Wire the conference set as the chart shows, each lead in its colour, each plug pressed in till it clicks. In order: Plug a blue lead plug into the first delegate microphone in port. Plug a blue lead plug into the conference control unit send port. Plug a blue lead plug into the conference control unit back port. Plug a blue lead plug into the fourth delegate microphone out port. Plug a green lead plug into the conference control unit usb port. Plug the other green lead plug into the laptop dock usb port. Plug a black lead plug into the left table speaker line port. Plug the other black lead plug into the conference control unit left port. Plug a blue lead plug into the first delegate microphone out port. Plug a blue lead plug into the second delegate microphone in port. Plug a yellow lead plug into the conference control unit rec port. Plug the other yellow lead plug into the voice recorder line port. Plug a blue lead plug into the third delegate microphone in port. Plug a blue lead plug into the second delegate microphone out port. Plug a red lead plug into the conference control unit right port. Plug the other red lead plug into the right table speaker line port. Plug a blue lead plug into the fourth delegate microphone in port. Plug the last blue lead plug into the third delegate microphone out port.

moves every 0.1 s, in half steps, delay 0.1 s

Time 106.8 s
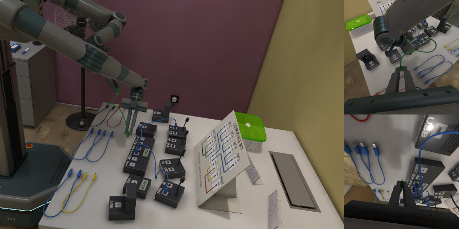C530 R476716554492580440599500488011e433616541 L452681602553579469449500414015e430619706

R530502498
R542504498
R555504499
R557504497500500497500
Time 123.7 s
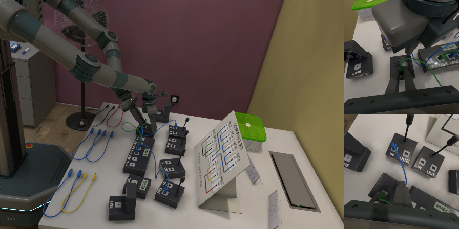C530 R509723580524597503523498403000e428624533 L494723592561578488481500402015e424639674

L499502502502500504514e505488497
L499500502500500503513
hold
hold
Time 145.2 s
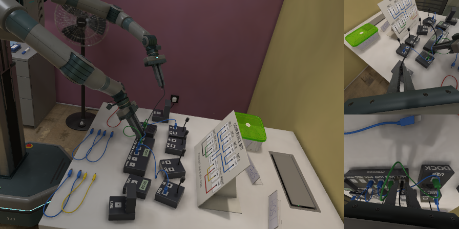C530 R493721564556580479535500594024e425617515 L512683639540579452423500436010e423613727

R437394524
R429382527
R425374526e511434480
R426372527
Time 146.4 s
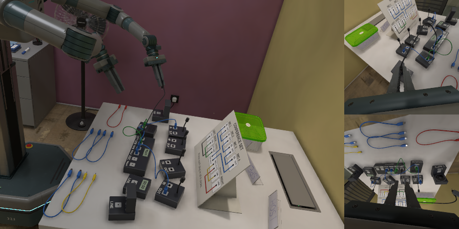C530 R462667576556580479535500594024e428590508 L512683639540579452423500436010e423613727

hold
hold
L498504499
L498514499
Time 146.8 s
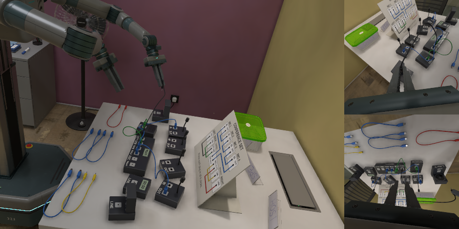C530 R461666576556580479535500594024e429589509 L512683639540579452423500436010e423613727

L498540493498500499500
L499564486
L500590482
L498604480e499556450
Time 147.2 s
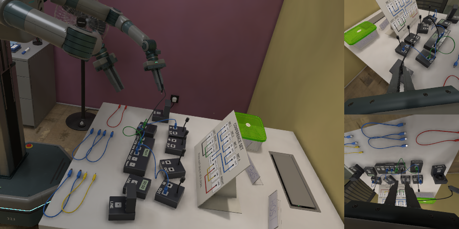C530 R461666576556580479535500594024e429589509 L512691638539578452423500436010e423616725

L496606486e499554450
L496596489
L497578495
L497558497
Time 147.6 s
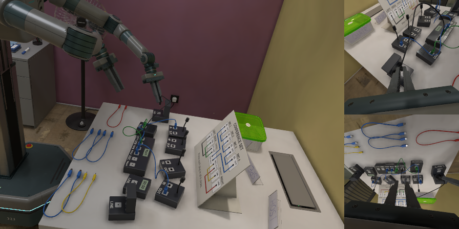C530 R461666576556580479535500594024e429589509 L512710635540578452423500436010e422626717

R497498500 L498534499
L497518500
hold
hold
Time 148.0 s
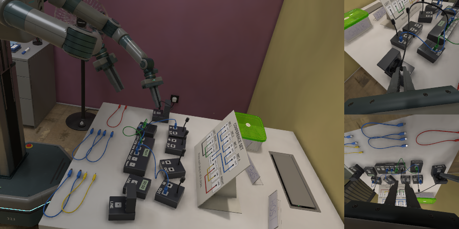C530 R461666576556580479535500594024e429589509 L512716635540578452423500436010e421631714

hold
hold
hold
hold
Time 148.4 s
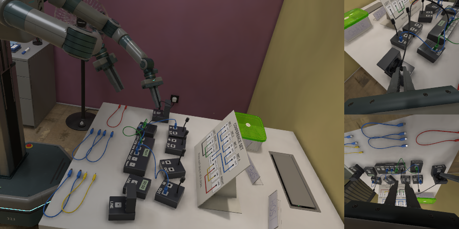C530 R461666576556580479535500594024e429589509 L512717635540578452423500436010e421631713

hold
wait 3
L497496497
hold
hold
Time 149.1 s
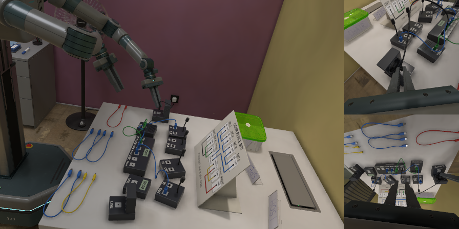C530 R461666576556580479535500594024e429589509 L512716635540578452423500436010e421631713

hold
L497504500
L497508500
L497512500
L497510500
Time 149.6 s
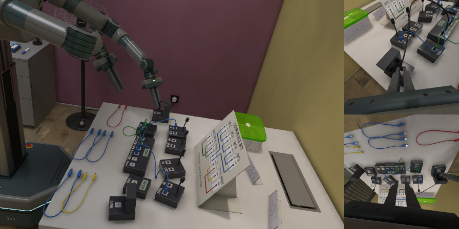C530 R461666576556580479535500594024e429589509 L512717635540578452423500436010e421631713

L497510500
L497510500
L497510500
L497510500
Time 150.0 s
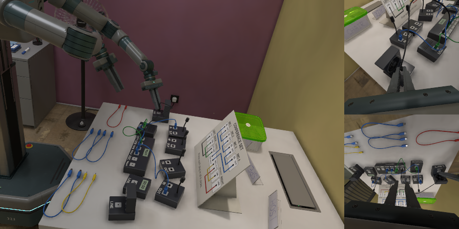C530 R461666576556580479535500594024e429589509 L512720635540578452423500436010e421633712

hold
hold
hold
hold
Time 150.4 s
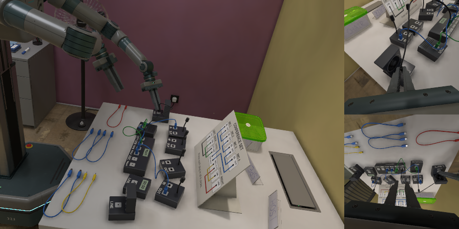C530 R461666576556580479535500594024e429589509 L512721635540578452423500436010e420633711

hold
L496502499
L497508500
L497514500
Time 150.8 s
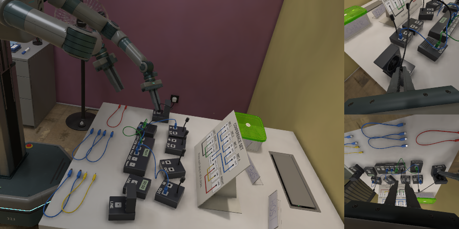C530 R461666576556580479535500594024e429589509 L512721635540578452423500436010e420634711

L497516500
L496520499
L496522499
hold
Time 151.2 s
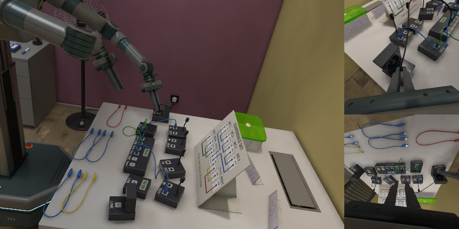C530 R461666576556580479535500594024e429589509 L512723635540577451423500436010e420635710

L497514500
hold
hold
hold
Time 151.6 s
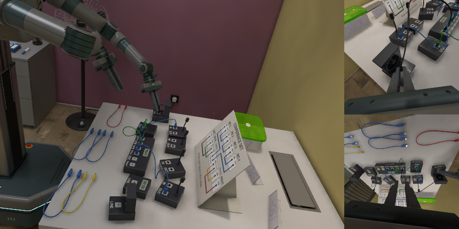C530 R461666576556580479535500594024e429589509 L512723635541577451423500436010e420635710

L496506499
L496500499502500501515
L496498499502500501513
hold
hold
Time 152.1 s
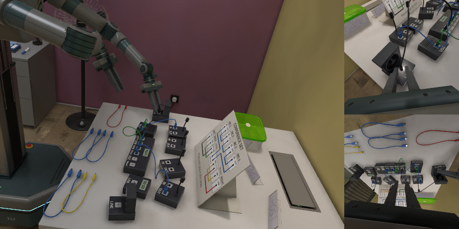C530 R461666576556580479535500594024e429590509 L512724635540578451423500436025e420635710

L496494502
L493488505
L488476511
L476448527e497466554
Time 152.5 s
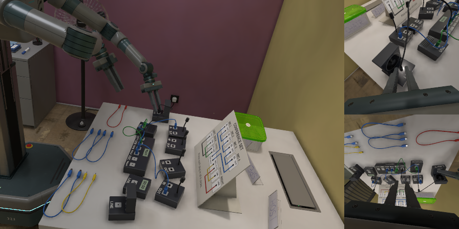C530 R461666576556580479535500594024e429589509 L512723635540578452423500436023e420635710

L462418544
L452392556
L444380563
L443372564
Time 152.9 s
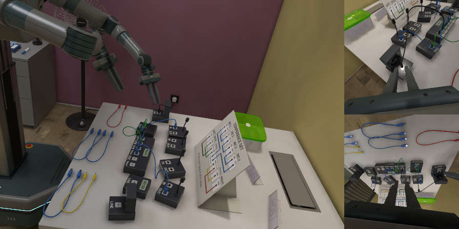C530 R461666576556580479535500594024e429589509 L507711642541578452423500436023e418627724

L443372564e465428597
L444370563
L442372561
L445378558
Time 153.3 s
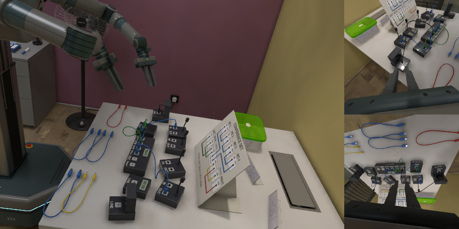C530 R461666576556580479535500594024e429590509 L497689653541578452423501436023e411615743

L450390552
L464418538
L477448522
L488476508
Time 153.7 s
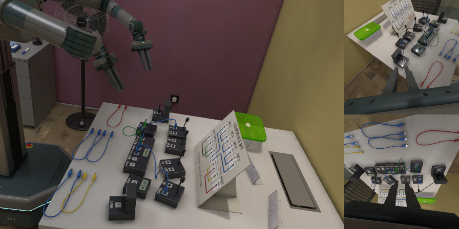C530 R461666576556580479535500594024e429589509 L489670663541578452423500436023e402605755

L496490502
hold
hold
hold
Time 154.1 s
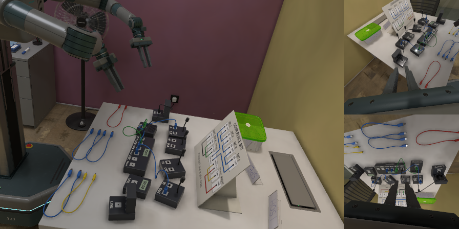C530 R461666576556580479535500594024e429589509 L488667664540578452423500436023e401603757

hold
hold
hold
L498498496
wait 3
